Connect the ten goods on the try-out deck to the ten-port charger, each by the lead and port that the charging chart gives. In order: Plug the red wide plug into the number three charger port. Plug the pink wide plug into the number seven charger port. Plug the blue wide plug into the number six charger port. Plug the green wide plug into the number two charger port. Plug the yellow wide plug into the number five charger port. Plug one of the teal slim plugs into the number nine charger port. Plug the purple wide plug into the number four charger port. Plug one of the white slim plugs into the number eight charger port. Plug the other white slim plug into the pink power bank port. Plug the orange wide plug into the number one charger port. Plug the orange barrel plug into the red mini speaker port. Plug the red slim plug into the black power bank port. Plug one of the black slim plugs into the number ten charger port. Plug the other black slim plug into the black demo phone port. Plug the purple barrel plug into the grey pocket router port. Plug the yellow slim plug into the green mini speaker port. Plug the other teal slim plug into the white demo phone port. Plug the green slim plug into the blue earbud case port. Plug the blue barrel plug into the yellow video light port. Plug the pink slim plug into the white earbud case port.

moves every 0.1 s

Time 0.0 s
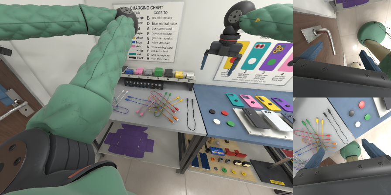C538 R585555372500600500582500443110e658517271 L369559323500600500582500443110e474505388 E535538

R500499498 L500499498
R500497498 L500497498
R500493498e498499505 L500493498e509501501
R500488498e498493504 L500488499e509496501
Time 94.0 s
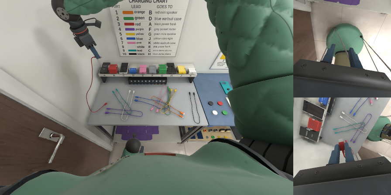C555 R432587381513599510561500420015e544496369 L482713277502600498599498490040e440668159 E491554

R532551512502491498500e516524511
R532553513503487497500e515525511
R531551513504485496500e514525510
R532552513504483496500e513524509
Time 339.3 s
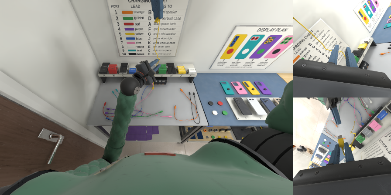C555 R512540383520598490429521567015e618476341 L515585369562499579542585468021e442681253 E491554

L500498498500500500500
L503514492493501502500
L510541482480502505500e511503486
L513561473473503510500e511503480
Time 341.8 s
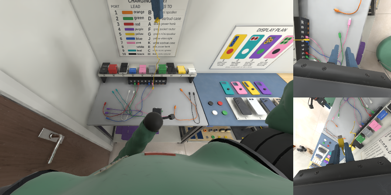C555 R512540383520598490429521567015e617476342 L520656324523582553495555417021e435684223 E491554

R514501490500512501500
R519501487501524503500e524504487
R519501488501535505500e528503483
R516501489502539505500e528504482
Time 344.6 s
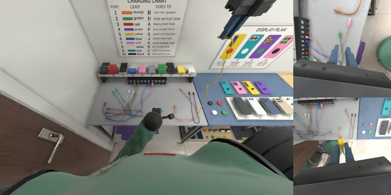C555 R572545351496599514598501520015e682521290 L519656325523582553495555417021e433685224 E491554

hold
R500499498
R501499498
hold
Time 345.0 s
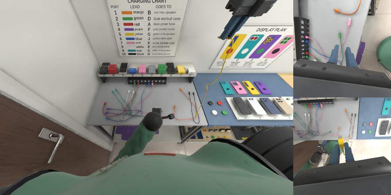C554 R572545351496599514598501520015e683521290 L519656325523582553495555417021e433685224 E491554

hold
R498498499
hold
hold
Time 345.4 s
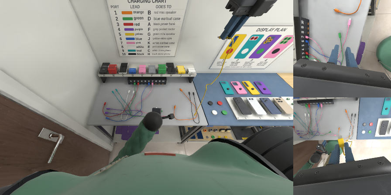C555 R572545351496599514598501520015e683521290 L519656325523582553495555417021e433685224 E491554

R498515503
R496532509
R494541517500499500500e499507507
R492543524501498500500e496502511
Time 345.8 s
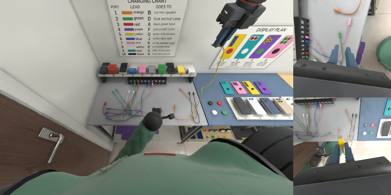C554 R571557356496599514598501521015e682523292 L519656325523582553495555417021e433685224 E491554

R490542530501497500500e493497516
R489539532501496500500
R487537532501495500500
R484539531501495500500
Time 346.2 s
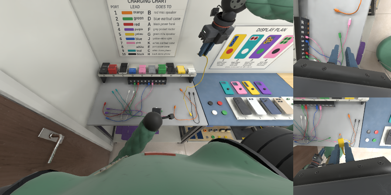C555 R567575369496599514596501526015e678521300 L519656325523582553495555417021e433685224 E491554

R478538527501496500500e482490532
R472538523502496500500e478488536
R467537519503496501500e474489538
R464536515503495501500
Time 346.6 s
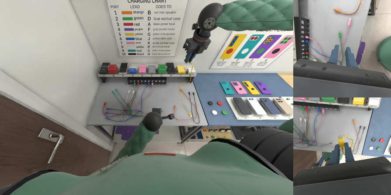C555 R556592380495599515595500532015e669516315 L519656325523582553495555417021e433685224 E491554

R463536512504496502500
R462537510504497502500
R463537508505498502500e470502538
R462538506505499502500e467504539
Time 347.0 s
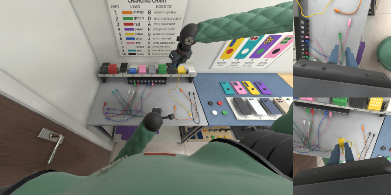C555 R541609385492598520593500536015e656515331 L520656324523582553495555417021e434685224 E491554

R462538504506499502500e466508538
R462539504506500502500e465513538
R463539505506503502500e465517537
R463540506506505503500e461522537
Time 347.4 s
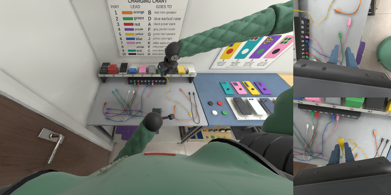C555 R526626387490596527594500535015e642519347 L520656324523582553495555417021e434684223 E491554

R464540507506507502500e460525536
R465539508506508502500e459529534
R466540510506510502500e458532532
R468541511505510501500
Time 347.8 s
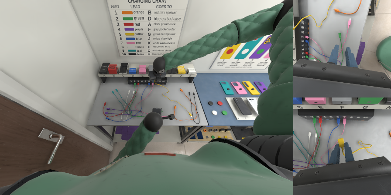C555 R512644391492593535597500524015e625530361 L520656324523582553495555417021e434684223 E491554

R470540514505511501500
R471541518505511501500e459536523
R474542519504510501500e459536520 Le501500504
R476541520503509500500e463536516 Le502500504
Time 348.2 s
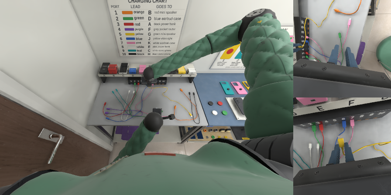C555 R501663398497591541600500509015e608545370 L520656324523582553495555417021e435684223 E491554

R484539524502506500500e470532511
R491535527
R496527524
R499517518
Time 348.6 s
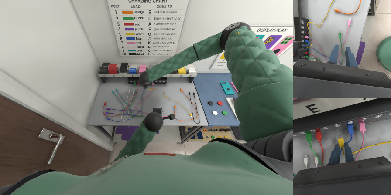C555 R496679408499591542600500503015e599556373 L520656324523582553495555417021e435684223 E491554

R499506509
hold
hold
hold
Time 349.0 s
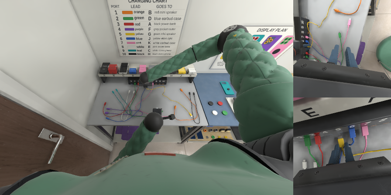C555 R496681411499590543600500503015e598558374 L520656324523582553495555417021e435684223 E491554

hold
R500499500
hold
R500499501
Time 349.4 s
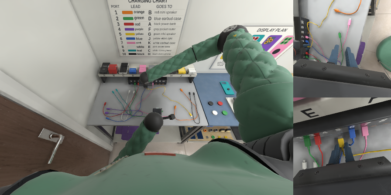C555 R496681411499590543600500503015e598558374 L520656324523582553495555417021e435684223 E491554

hold
R500499500
hold
hold
R500498503501502500500
